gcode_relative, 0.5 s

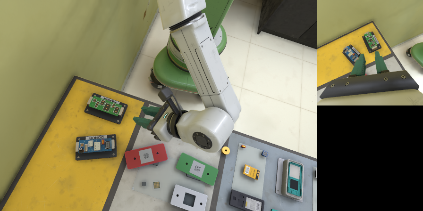R 795 -238 1014, -25 -69 -68, -92 39 -6, 30. Base. Camera 1005 -219 1591, -40 3 -92, -17 98 11

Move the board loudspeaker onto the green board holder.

G91 G1 X-14.5 Y-6.4 Z-14.4 A-1.0 B3.1 C19.8 S30.0
